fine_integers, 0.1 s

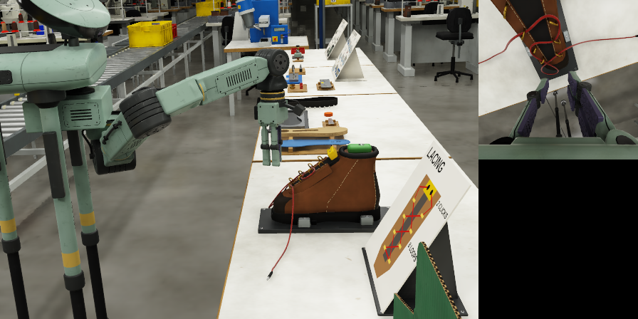R 660 -142 184, -1 -6 -100, -49 -87 6, 34. Base. Camera 463 -1659 647, 7 95 -29, 100 -8 -5
65975,-14203,18447,29792,-7888,119,3398,0,0,0

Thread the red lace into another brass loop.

64331,-20242,17447,27843,-13486,174,3400,-3,19,0
